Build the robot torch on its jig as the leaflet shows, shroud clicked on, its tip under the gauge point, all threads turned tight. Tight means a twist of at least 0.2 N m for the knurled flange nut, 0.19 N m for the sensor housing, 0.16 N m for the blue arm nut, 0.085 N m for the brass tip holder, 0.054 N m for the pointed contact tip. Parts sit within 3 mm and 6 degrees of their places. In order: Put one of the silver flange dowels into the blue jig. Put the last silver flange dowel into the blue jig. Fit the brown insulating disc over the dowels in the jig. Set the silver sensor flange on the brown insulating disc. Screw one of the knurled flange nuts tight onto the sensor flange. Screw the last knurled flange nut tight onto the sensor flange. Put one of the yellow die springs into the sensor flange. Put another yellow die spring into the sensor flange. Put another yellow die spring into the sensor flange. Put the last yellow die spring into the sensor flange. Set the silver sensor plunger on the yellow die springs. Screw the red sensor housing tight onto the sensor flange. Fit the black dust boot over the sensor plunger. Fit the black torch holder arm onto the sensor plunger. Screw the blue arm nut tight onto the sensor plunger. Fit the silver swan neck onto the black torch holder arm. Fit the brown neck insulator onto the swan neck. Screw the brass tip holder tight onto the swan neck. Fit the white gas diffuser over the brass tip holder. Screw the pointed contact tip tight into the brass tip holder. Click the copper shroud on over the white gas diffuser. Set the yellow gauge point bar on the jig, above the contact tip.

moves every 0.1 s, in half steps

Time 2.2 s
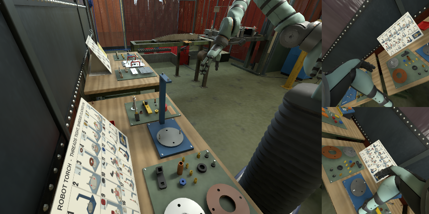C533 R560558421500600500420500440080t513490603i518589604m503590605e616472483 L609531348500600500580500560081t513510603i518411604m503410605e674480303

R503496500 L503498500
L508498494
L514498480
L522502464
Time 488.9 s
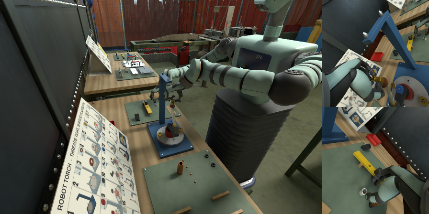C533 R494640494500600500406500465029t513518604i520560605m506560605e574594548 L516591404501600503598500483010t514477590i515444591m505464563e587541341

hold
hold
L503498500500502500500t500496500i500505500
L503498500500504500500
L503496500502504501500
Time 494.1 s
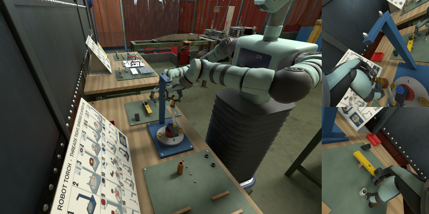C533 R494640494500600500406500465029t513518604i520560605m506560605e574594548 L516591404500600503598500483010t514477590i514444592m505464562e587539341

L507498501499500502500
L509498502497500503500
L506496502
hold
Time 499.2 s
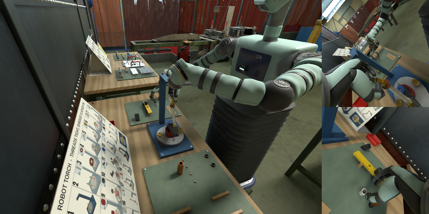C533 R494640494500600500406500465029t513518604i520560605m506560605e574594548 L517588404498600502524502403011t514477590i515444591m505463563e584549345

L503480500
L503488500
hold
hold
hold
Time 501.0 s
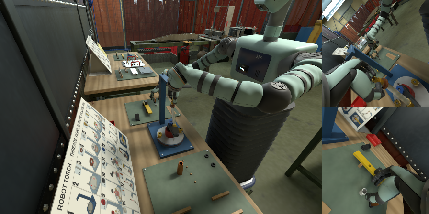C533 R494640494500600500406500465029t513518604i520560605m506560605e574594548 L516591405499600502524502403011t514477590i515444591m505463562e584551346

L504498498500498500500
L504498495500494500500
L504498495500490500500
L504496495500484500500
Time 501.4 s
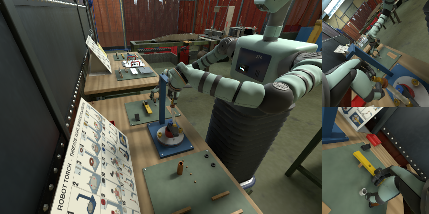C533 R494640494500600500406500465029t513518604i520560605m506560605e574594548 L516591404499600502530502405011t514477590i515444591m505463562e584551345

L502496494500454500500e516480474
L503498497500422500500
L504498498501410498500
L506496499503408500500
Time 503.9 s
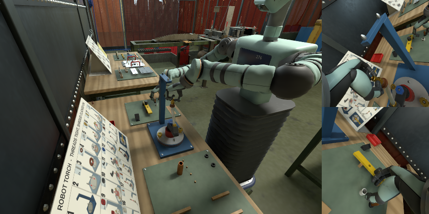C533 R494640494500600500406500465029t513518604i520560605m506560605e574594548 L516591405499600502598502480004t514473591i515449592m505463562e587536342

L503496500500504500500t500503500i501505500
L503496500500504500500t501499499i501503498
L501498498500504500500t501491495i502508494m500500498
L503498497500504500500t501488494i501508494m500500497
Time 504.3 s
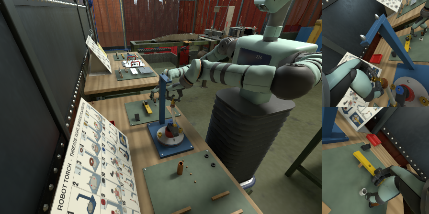C533 R494640494500600500406500465029t513518604i520560605m506560605e574594548 L516591405499600502597501477004t515474590i516452591m505463562e587537341

L504496498500506500500t501492497i501505497
Lt501491496i501508496m500500497
L503496500500506500500
L503496500502518501500t501490496i502509496m500500497
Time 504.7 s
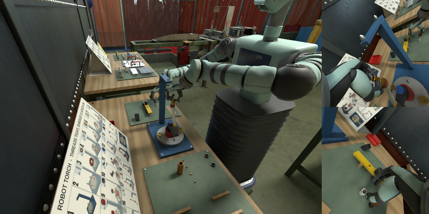C533 R494640494500600500406500465029t513518604i520560605m506560605e574594548 L516591405499600502596501472002t515472590i515452591m505463558e587537341

L503496500502530501500t501490495i502510495
L503496500500534500500t501489495m500500498
L504498498499536502500i502511494m500500498
L504498498499536502500t500489494m500500498
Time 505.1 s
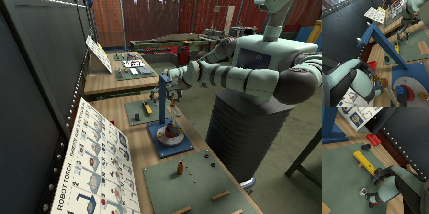C533 R494640494500600500406500465029t513518604i520560605m506560605e574594548 L516591405499600502586502449002t517472590i515452592m505463555e588539339

L503498500500536500500t499488494i502512493m500500498
L503498500500536500500m500499498
L503498500502536501500t498488493i502513492
L503498500502536501500t498487493
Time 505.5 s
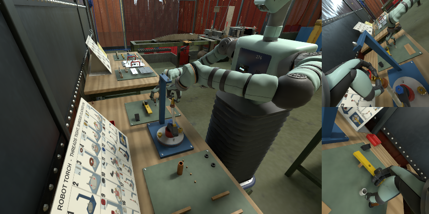C533 R494640494500600500406500465029t513518604i520560605m506560605e574594548 L516591405499600502569502428002t517472590i518452592m505462553e588543340

L503498497499536502500t499486492i500513491
L504498498499534502500
L503498500500536500500t499485491i502515489
L501498498500536500500
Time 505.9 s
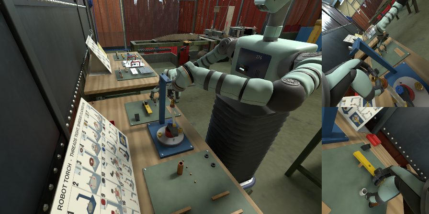C533 R494640494500600500406500465029t513518604i520560605m506560605e574594548 L516591405499600502547502412002t517472590i516452592m505462553e586547342

L503498500500532500500t499484491i503516489
L503498500500520500500
Lt497488493i503513491
L504498498t497486492i503515490
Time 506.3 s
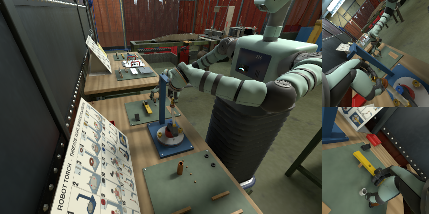C533 R494640494500600500406500465029t513518604i520560605m506560605e574594548 L516591405500600502533502406002t519471590i515452592m505462553e585549344

Lt497484490i503516488
Lt497482489i504518487
Li504519486
Lt498490495i502510494
L501498498499496502500t501500500i500501500
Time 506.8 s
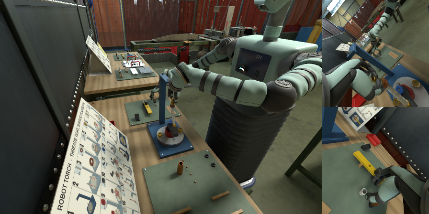C533 R494640494500600500406500465029t513518604i520560605m506560605e574594548 L516591405500600502533502406000t518470590i518454592m505462553e585549344

L501498498499492502500t500501500i499499500
L504498498500490500500t500507502i498492502m500501502
L504498498501472498500t499508501i499490501m500501503
L503496500501442498500t497506501i498492500m500500505
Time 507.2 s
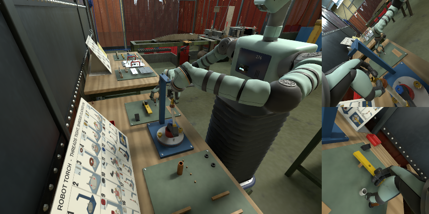C533 R494640494500600500406500465029t513518604i520560605m506560605e574594548 L516592405500600502545502411005t518474591i516449592m505463554e586548342

L503496500500422500500t497503500m500500505
L506496499500414500500i499498499m500500505
L506496499503414500500m500501504
L503496500503414500500m500500502
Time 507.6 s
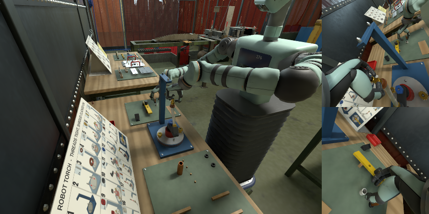C533 R494640494500600500406500465029t513518604i520560605m506560605e574594548 L517591404499600502589501454011t515477591i514444592m505463560e588538340

L500496500501432498500m500500502
L500498500500468500500m500500503
L501498498m500500502
Lm500500502
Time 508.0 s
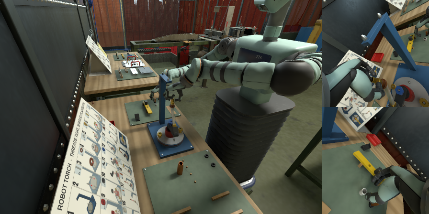C533 R494640494500600500406500465029t513518604i520560605m506560605e574594548 L516591405499600502598501483011t515477591i515444591m505464562e586534342

L503498497500500500500m500500502
hold
hold
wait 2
L501500496501500498500
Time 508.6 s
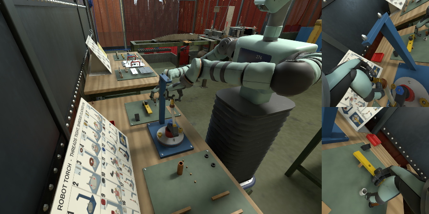C533 R494640494500600500406500465029t513518604i520560605m506560605e574594548 L516591405499600502598501483010t515477591i515444591m505464562e586534342

L499500492503500497500
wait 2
Lm500499501
hold
Lt500497500i500503500
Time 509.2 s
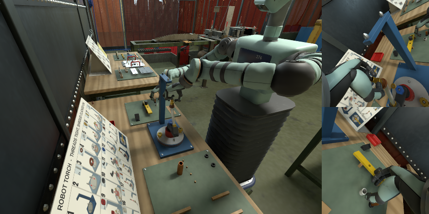C533 R494640494500600500406500465029t513518604i520560605m506560605e574594548 L516591404500600503598500483011t515477591i515444591m505463562e586535342

L503500497500502500500t500495500i501505500m500500501
L503500497500504500500
L503500497500504500500i501505500
L504498498500504500500i500505500m500500501
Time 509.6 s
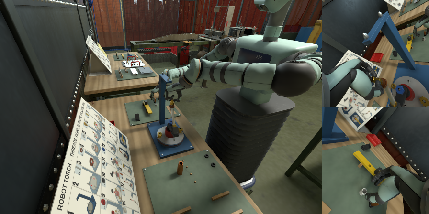C533 R494640494500600500406500465029t513518604i520560605m506560605e574594548 L516591404500600502598500480003t515472591i516450592m505464562e587535342

L503498500500504500500t500499500i500505500
L501500498500506500500t500498500i499500500
Lt500498498i501503498
L504500498501504498500t501491494i502510494m500500499
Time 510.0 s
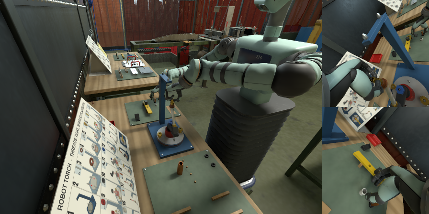C533 R494640494500600500406500465029t513518604i520560605m506560605e574594548 L516591404501600502597500477002t515472591i515451592m505464562e587535342

L504500498501504498500t502485490i504516489m500500497
L503498497502504501500t502482489i504517488
L503498497502506501500t502481489i504518488m500500497
L503498497500508500500m500500497
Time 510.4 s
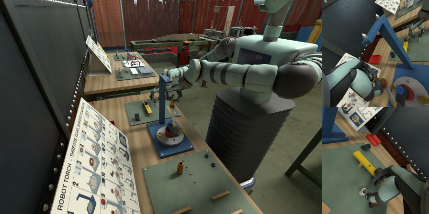C533 R494640494500600500406500465029t513518604i520560605m506560605e574594548 L516591404501600503596500473001t516472590i515452592m505464558e587536341

L501498498500518500500
L503500500502528501500m500500497
L504500498500534503500
L503500497499536502500
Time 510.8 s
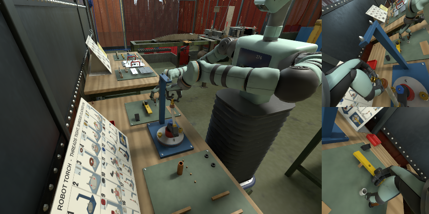C533 R494640494500600500406500465029t513518604i520560605m506560605e574594548 L516591404500600502588501453001t518471591i515452592m505464555e588538340

L501500498500536500500i504518487m500499498
L503500500502536501500
L503500500502536501500
L503498500502536501500
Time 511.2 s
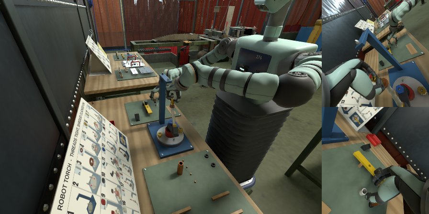C533 R494640494500600500406500465029t513518604i520560605m506560605e574594548 L516591404500600503572501431000t520470590i515452592m505463553e588542340

L504500498502536501500
L504500498500536500500
L501498498500536500500t498484489i504517488e490514515
L501496498502536501500t499486491i503514491m500499499
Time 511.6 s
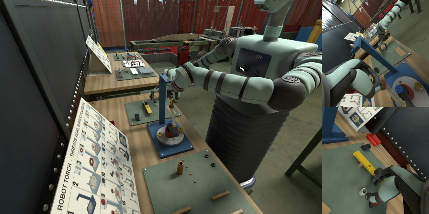C533 R494640494500600500406500465029t513518604i520560605m506560605e574594548 L516591404501600503550502414000t519465588i516458589m505463553e587546341

L501498498500536503500
L503498497500532503500t499485490i503515490
L504498498500520500500t499484489
hold
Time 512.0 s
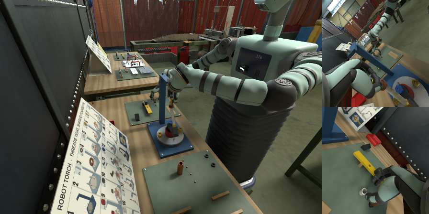C533 R494640494500600500406500465029t513518604i520560605m506560605e574594548 L516591404500600503533503406000t519465589i516459590m505462552e585548345

Lt499484490
Lt498488493i502511493
Lt498491495i502509495
Lt497495497i501504497m500500501
Lt496505500i499494500m500501506
Lt496511501i498487501m500503508
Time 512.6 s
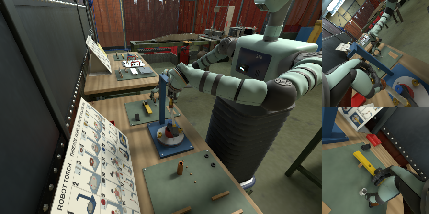C533 R494640494500600500406500465029t513518604i520560605m506560605e574594548 L516591404501600503533502405000t517467590i517455591m505463556e585548345

Lt497511501i499487501m500502507
Lt498509501i498491501
Lt499504500m500500503
Li499499500m500499503
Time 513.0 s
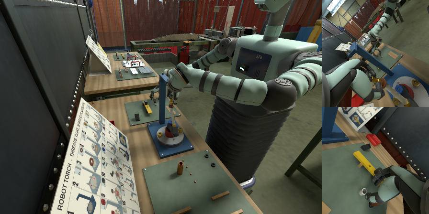C533 R494640494500600500406500465029t513518604i520560605m506560605e574594548 L516591404501600503533502405010t514477591i514445592m505464560e585548345

Lm500499503
Lm499499503
Lm499499503
hold
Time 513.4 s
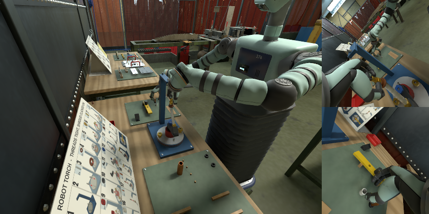C533 R494640494500600500406500465029t513518604i520560605m506560605e574594548 L516591404500600503533503405011t514477591i514444592m505463563e585548345

hold
hold
L501494498
L501486498
L501480498m501500500
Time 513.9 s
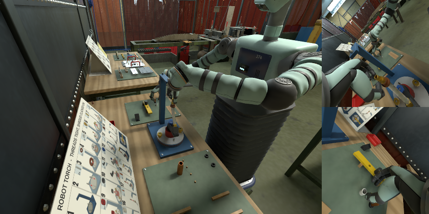C533 R494640494500600500406500465029t513518604i520560605m506560605e574594548 L516590404501600503533502405011t514477591i514444592m505463564e584548345

L504476498m501500499
L506476499
L503480500m500500499
L501488498
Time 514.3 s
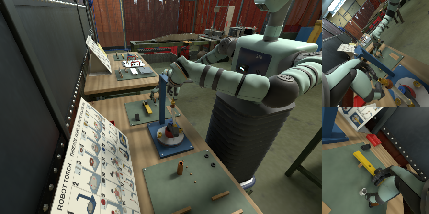C533 R494640494500600500406500465029t513518604i520560605m506560605e574594548 L516585404501600503533502406011t514477591i514444592m506463563e584545345

hold
hold
hold
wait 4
L506508502499500502500
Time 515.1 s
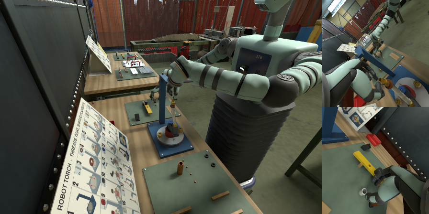C533 R494640494500600500406500465029t513518604i520560605m506560605e574594548 L516585404501600503533502405011t514477591i514444592m505463563e584545345

L508520506499500504500
L507524504
L506522499
L503512500
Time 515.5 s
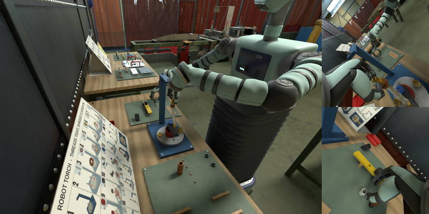C533 R494640494500600500406500465029t513518604i520560605m506560605e574594548 L516591405499600502533503405011t514477591i514444592m505463563e585548344

hold
hold
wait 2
L504498498500498500500
L504498495500494500500
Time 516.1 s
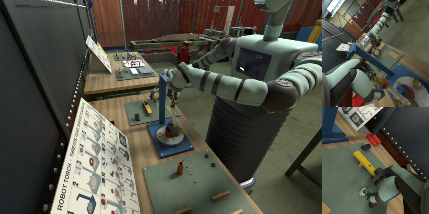C533 R494640494500600500406500465029t513518604i520560605m506560605e574594548 L516591405499600502533502406011t514477591i514444592m505463563e585549344

L504496495500490500500
L504496495500484500500
L504498495500458500500
L503498497500428500500
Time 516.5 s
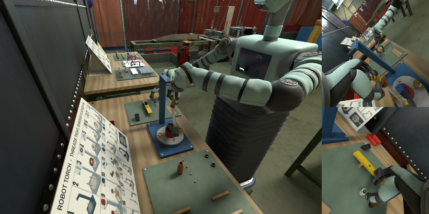C533 R494640494500600500406500465029t513518604i520560605m506560605e574594548 L516592404499600502544502410011t514477591i514444592m505463563e587546341

L503496500501416498500e513442485
L504494501503416500500
L504496501503416500500
L503496500501420498500
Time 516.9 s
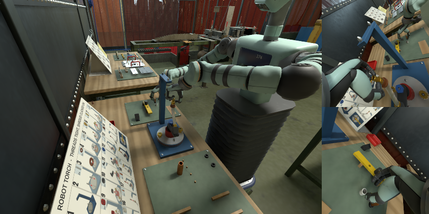C533 R494640494500600500406500465029t513518604i520560605m506560605e574594548 L517591404499600502592502461011t514477591i514444592m505463563e588535340

L500496500500450500500
L500496500499482502500
L503498497500496500500
hold
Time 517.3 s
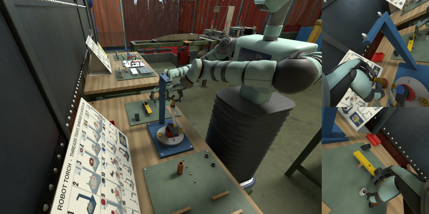C533 R494640494500600500406500465029t513518604i520560605m506560605e574594548 L516591404498600502598502483011t514477591i514444592m505463563e587533342

L504496498
hold
hold
L503496503
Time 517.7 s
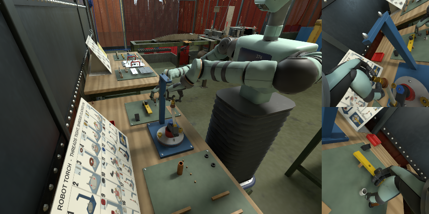C533 R494640494500600500406500465029t513518604i520560605m506560605e574594548 L516591404499600502598502483011t514477591i514444592m505463563e587533342

hold
hold
L503498497
hold
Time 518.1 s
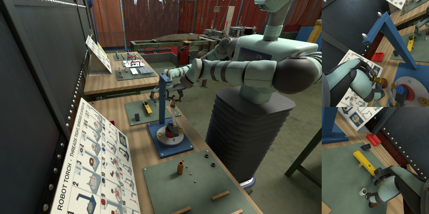C533 R494640494500600500406500465029t513518604i520560605m506560605e574594548 L516591404499600502598502483011t514477591i514444592m505463563e587533342

hold
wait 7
L503498500500502500500t501495500i501505500
L503498500500504500500
L503498500500504500500i500505500
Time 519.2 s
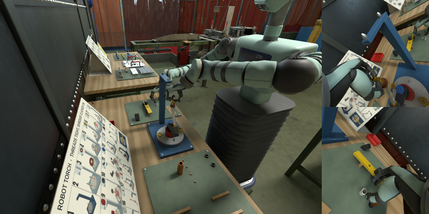C533 R494640494500600500406500465029t513518604i520560605m506560605e574594548 L516591404499600502598501481005t515473591i515448592m505463563e587533342

L503496500500504500500t500498500i500505500
L503496500502504501500i501505500
L504498498502506501500t499503500i500501500
L504498498500506500500t500495497i501506496m500500498
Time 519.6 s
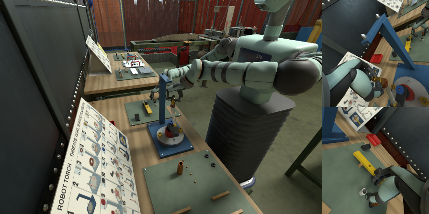C533 R494640494500600500406500465029t513518604i520560605m506560605e574594548 L516591404499600502597502478004t515474591i515451592m505463563e587533342

L503498500500504500500t501487492i502512491m500500497
L503498500500504500500t503482489i504516488
L503496500500504500500i503515489m500500497
L503496500500504500500t501485493i501514492m500500497
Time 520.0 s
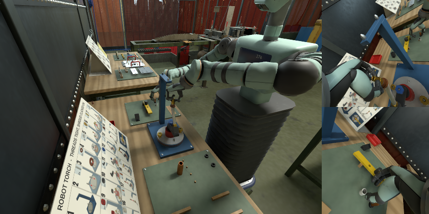C533 R494640494500600500406500465029t513518604i520560605m506560605e574594548 L516591404499600502597502474002t515472590i516452591m505463559e587534341

L504496498500508500500t501490495i501510495
L504496498500518500500t501492496i501508496m500500497
L501496498500528500500
L501496498502534501500m500500498
